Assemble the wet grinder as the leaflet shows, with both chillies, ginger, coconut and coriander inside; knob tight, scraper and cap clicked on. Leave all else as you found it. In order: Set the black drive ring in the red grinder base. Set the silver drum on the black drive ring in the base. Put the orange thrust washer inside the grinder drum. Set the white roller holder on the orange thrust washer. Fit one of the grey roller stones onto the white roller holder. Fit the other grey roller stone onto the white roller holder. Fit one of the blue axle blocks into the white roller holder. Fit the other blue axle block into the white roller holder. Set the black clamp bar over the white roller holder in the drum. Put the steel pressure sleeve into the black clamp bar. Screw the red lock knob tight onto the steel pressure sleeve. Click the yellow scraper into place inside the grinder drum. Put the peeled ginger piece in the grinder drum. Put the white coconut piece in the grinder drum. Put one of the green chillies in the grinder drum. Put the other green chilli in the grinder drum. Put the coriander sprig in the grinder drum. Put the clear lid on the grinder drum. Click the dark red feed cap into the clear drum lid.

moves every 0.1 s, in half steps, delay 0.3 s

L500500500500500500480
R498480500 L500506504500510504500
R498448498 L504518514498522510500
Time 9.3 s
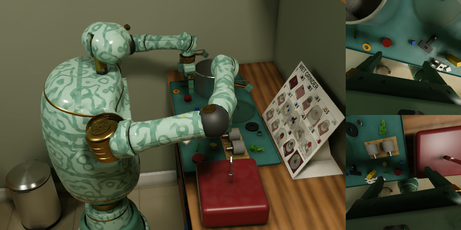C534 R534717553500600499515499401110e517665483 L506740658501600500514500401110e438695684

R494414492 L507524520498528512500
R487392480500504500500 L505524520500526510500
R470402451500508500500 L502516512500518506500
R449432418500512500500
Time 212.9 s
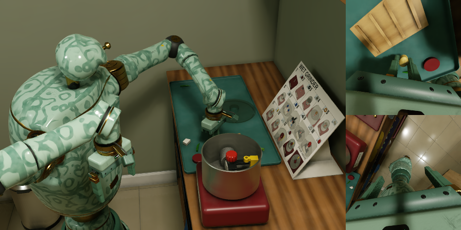C534 R450692451500600500439500421110e395637404 L527760580500600500435500424023e491679637

L494406430500570500500
L494406430500570500500
L494406432500570502497
L496406432500570502500
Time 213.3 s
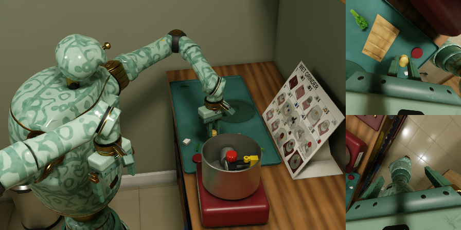C534 R450692451500600500439500421110e395637404 L526740567501600500408501461023e494671633

L496408432498568500500
L494412432498568500500
L494428432500568500500
L494450430500570500500
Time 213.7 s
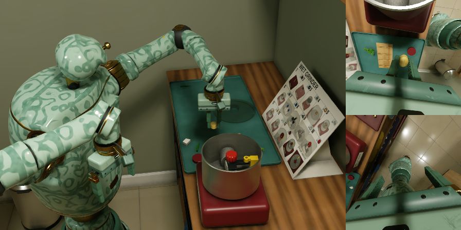C534 R450692451500600500439500421110e395637404 L525720553500600500401500512023e500662623

L496476432500568500500
L496492432500568500500
L496500434498568500500e520510441
L494500432498568500500
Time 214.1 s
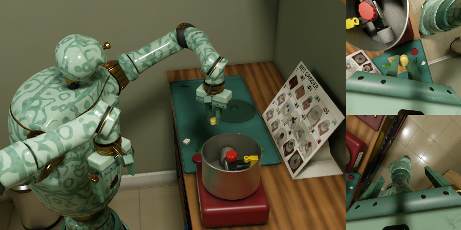C534 R450692451500600500439500421110e395637404 L523706538500600500419500559023e504656610

L494500432498570500500
L494502434498568500500
L496512442498558498500
L496526454500546498500
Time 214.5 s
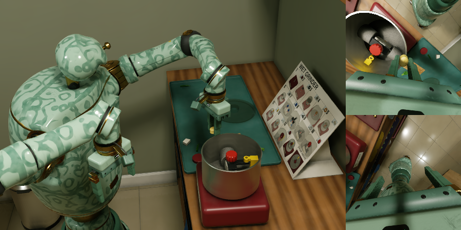C534 R450692451500600500439500421110e395637404 L522706523500600501458499591023e508658596

L497552474500528498500
L498576492
L500586502
L500584504
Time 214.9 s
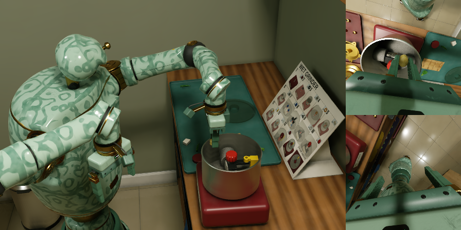C534 R450692451500600500439500421110e395637404 L521710512500600501496499600023e511663584

L498570502
L498550500
L500526500
hold
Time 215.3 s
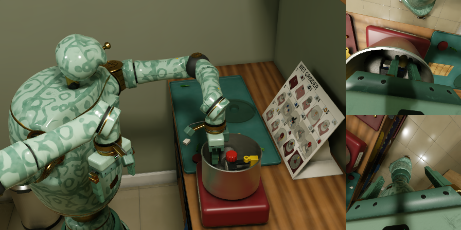C534 R450692451500600500439500421110e395637404 L521728512500600501498499600023e512675584

L500498500500500500497
hold
hold
hold
hold
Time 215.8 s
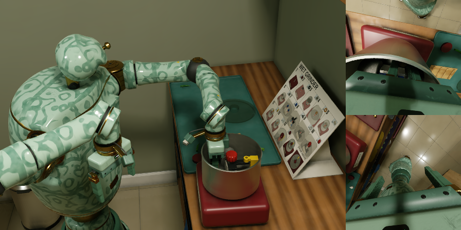C534 R450692451500600500439500421110e395637404 L521733512500600500498500600023e513679584

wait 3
L498500502500500500512
hold
hold
L500498500
L500482500
L500456500
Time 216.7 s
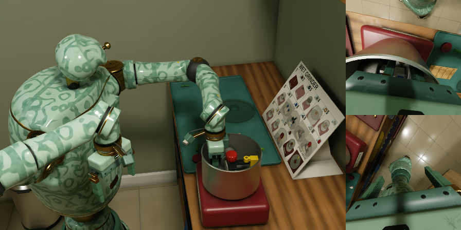C534 R450692451500600500439500421110e395637404 L521733512500600500498500600035e513679584

L498424500
L498396500
L494396514500496500500
L487416540500486500500
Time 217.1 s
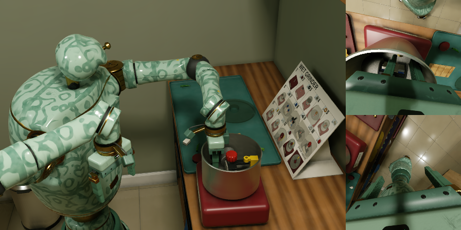C534 R450692451500600500439500421110e395637404 L521727512500600500498500600035e513676584

L481448575500476502521
L474478603500466502500
L470502619500462502500
L468516619502462502500
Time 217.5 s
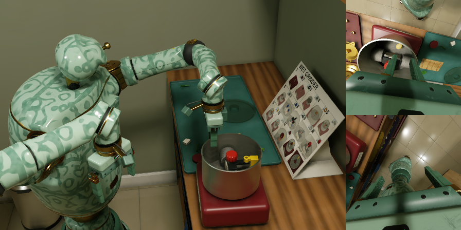C534 R450692451500600500439500421110e395637404 L519707517501600500491500600037e511663588

L468536613502462502500
L472560603502466502500
L473578597502468502500
L473582595502468502500
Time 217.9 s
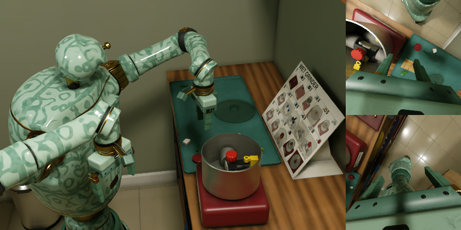C534 R450692451500600500439500421110e395637404 L514708541501600499465501594056e505661611

L473580595502468500500
L473580595502470500500
L473580595500470500500
L475580593500470500500
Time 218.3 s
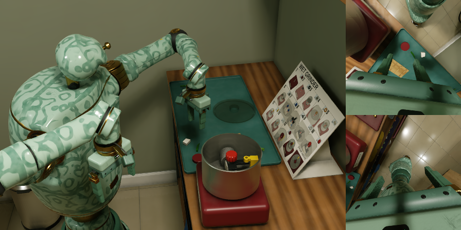C534 R450692451500600500439500421110e395637404 L509724562500600500444500583056e495670631

L475576589502470500500
L477570581502472500500
L482562563500478500500
L491550536
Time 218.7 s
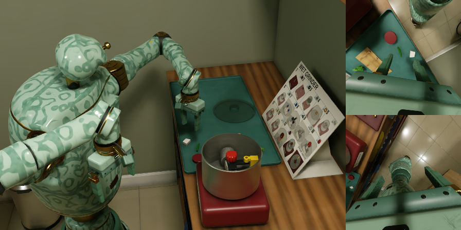C534 R450692451500600500439500421110e395637404 L504741582500600500427501568056e479680648

L496532514500496500500
L498514504
hold
L500498500
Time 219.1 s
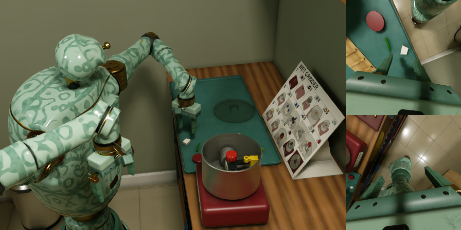C534 R450692451500600500439500421110e395637404 L501754593500600500419500559056e466682655

hold
L500512500502500500497
L500534502
L500548504500500500497
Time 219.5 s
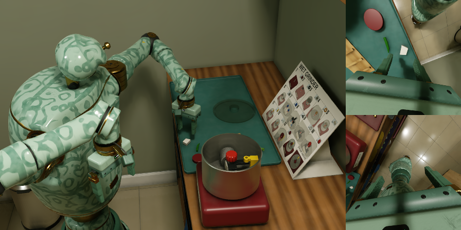C534 R450692451500600500439500421110e395637404 L501754593500600500419500558056e466682655

L500544504
L500528502500500500497
L498512500
L498502500500500500497
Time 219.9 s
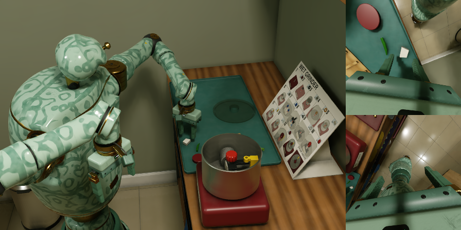C534 R450692451500600500439500421110e395637404 L501762594500600500419500558050e468683654

hold
L500498500500500500497
hold
L500504500500500498497
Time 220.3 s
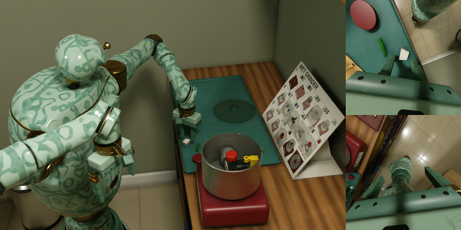C534 R450692451500600500439500421110e395637404 L501765594500600500419499558044e469684653

L500508500
L500508500500500500497
L500508500
L500508500500500500497
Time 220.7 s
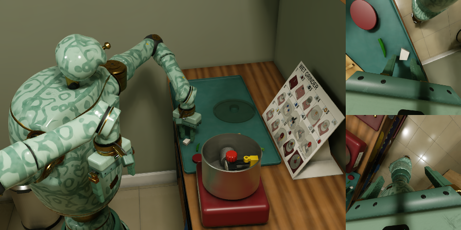C534 R450692451500600500439500421110e395637404 L501765594500600500419500558038e469684653

L498508500
L498508500
L498508500
L500506500
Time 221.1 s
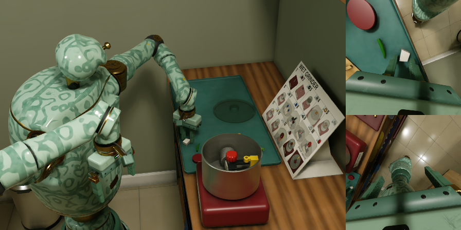C534 R450692451500600500439500421110e395637404 L502767594500600500419500558032e470684653

hold
L500500500500500500497
hold
hold
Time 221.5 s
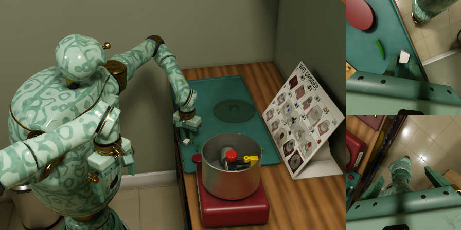C534 R450692451500600500439500421110e395637404 L501769593500600500419500558032e470684653

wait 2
L500498500500500500497
hold
L500498500500500500497
hold
